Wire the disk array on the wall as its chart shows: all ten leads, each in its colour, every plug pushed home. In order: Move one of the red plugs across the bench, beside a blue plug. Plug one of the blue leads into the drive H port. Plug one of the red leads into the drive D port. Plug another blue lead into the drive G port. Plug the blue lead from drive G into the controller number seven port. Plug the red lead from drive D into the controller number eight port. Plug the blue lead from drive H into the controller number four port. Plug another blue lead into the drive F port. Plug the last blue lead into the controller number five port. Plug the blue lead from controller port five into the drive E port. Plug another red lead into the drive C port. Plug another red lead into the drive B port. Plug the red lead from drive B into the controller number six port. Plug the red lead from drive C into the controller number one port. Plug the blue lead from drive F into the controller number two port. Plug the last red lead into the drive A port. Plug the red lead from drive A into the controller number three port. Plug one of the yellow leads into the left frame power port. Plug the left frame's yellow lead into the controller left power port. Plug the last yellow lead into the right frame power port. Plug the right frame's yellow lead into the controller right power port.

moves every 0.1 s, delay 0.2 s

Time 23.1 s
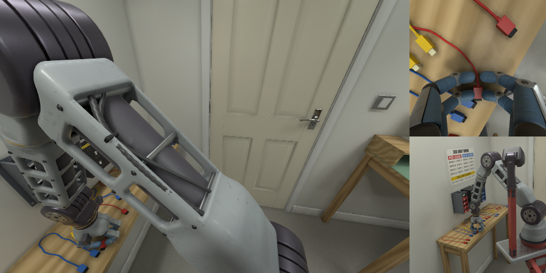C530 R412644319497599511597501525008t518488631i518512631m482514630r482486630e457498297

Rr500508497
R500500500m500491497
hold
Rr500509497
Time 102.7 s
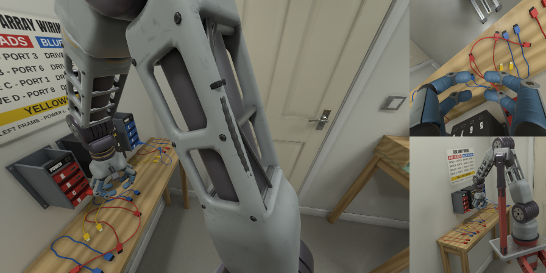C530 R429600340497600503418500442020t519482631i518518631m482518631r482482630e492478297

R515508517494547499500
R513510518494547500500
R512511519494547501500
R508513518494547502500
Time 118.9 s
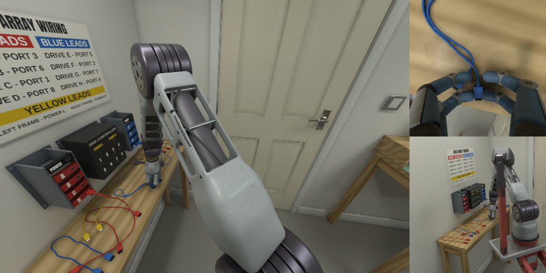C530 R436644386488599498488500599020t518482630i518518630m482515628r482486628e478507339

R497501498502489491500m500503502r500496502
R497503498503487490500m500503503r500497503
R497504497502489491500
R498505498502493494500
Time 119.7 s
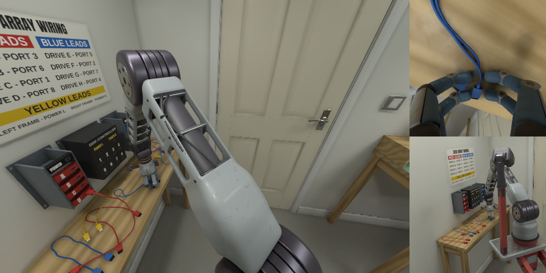C530 R435645385506600501469501595019t518484628i518519631m482519630r482482630e471510337

hold
Rt501495505
Rt500494506
hold
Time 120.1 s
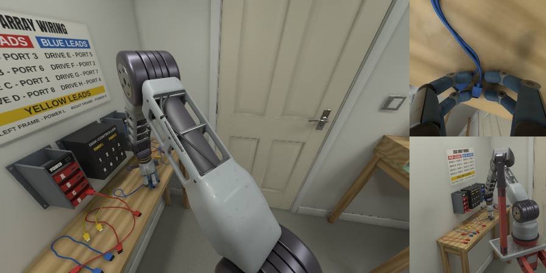C530 R435644385506600501468501595019t519484628i518519631m482519630r482482630e471510337

Rt500493506
Rt500493506
Rt500492506
R503504499501500500500t500496504i500499500m500499500
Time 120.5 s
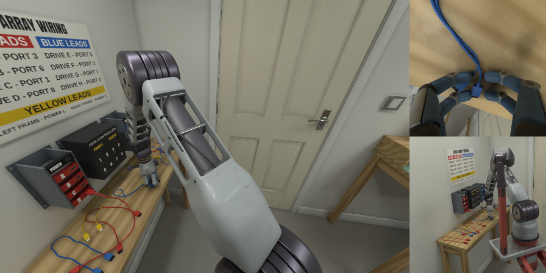C530 R435644385506600501469501595019t519484629i518519631m482519630r482482630e471510337

R505501500501500501500
R511496502500500503500t500496504
R520492505499500506500
R526489508497500509500
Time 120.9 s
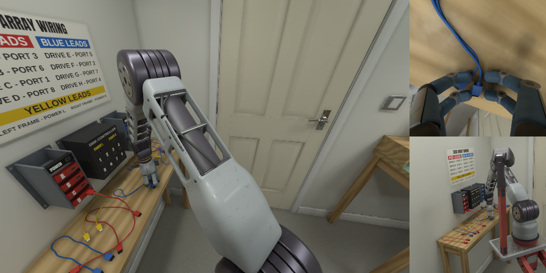C530 R436644385504600501469500595020t519482631i518518630m482518630r482482630e473509337

R528488510497500511500t500501498
R525490509497500510500t500502497
R519492506498500507500t500502498
R511496504498500504500
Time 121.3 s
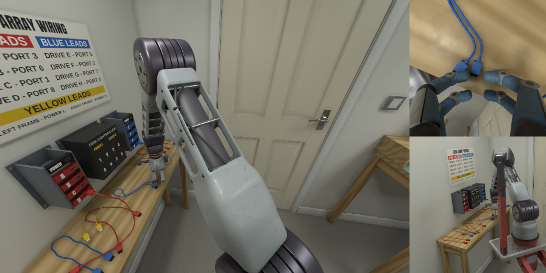C530 R446640388492600497468500595021t519480632i518518630m482518630r482482630e485503340

R505498502
hold
hold
hold
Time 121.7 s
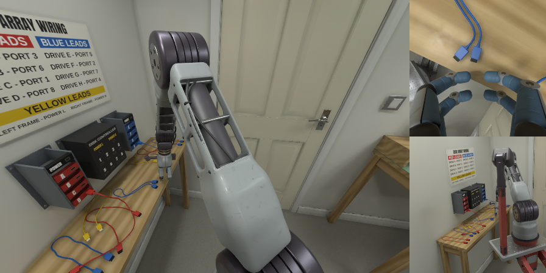C530 R450638389486599495468500595020t519482631i518518630m482518630r482482630e488502340

hold
R495501498500501501500
R490501496499502504500
R481503492497503507500
R475504490497504510500
R471505489497504511500
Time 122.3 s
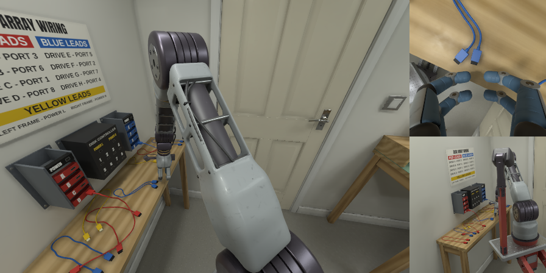C530 R446638388481598494471500596020t519482631i518518630m482518630r482482630e487503341

R474506490497503510500
R480508493498502507500
R487509496499502504500
R493507498
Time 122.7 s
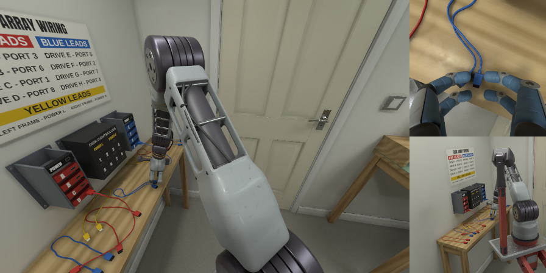C530 R436641384469595492475501597020t519482631i518518630m482518630r482482630e484505341

R496505500500500501500
R498503500
Rr500498502
Rr500498503
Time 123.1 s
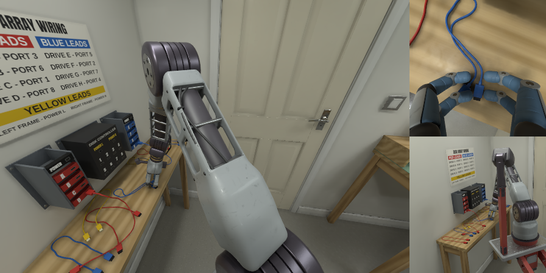C530 R433643384467594492476500597020t519482631i518518630m482518630r482484629e483507342

Rr500497503
Rt500502500i500498500m500499500r500499503
Rt500505500i500495500m500495500r500503502
Rt500505500
Rt500501500i500499500m500498500r500500502
Rt500505497i500491495m500491495r500508497
Rt500513491i500480486m500479485r500519488
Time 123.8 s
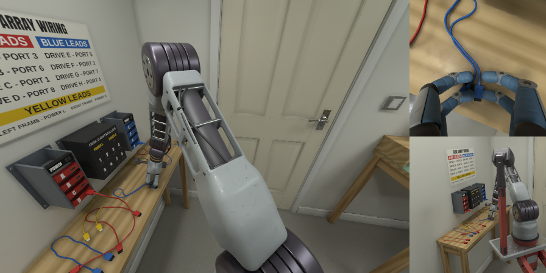C530 R433643384467594492476500597011t519487631i518514630m482515631r482486629e482507342

Rt500519485i500472477m500470475r500528477
Rt500512491i500482487m500472478r500527480
Rt500507496i500486491m500475483r500523485
R501500503t500504499i500491495m500480488r500518490
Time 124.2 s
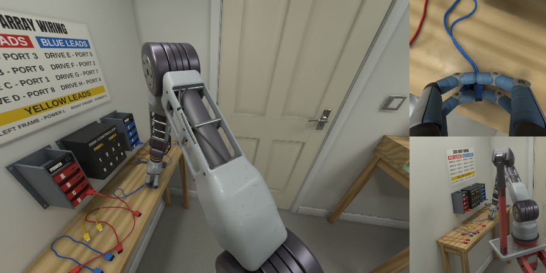C530 R433643384467594492476500597000t519493625i518505625m482515630r482487628e482507342

R503498507500500498500t500494505i500508505m500497501r500501502
R505496514501500495500r500502502
R507497519503500491500t500495503i500508504m500497500
R507502519503500488500
